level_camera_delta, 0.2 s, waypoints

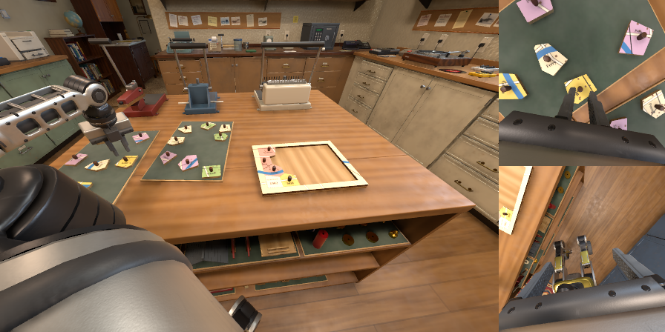R 285 66 29, 0 100 0, 78 0 -62, 110. L -437 331 463, -19 97 18, 68 0 73, 24. Base. Head 38 41. Camera 397, 0 66 75, 100 0 0

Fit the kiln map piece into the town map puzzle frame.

R500499500 L495504501500500500500 B500500500
